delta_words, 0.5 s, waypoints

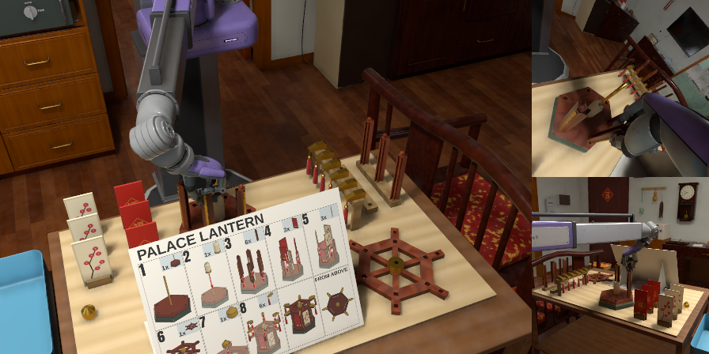R -138 816 914, 1 99 -11, 75 6 66, 9, tips 17 39 123, 23 60 121, 3 65 121, -8 31 78, -18 32 70. Base. Camera 1803, 0 64 77, 100 1 0

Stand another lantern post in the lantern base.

R right 1 down 7 near 1 tipnear 1 ccw 2 tipleft 2 close 9t500515494i498494498m501493497r500500499l501500500 B500500500
